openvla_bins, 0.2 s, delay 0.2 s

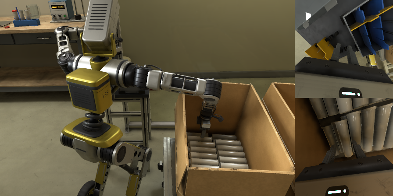R 329 207 1444, -2 79 62, -7 61 -79, 52. L -211 -226 1574, 6 85 52, 70 34 -63, 22. Base. Camera 1483, -4 -86 -51

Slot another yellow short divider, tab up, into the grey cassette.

128 128 128 128 128 128 121 103 132 125 126 86 103 52 128 128 128
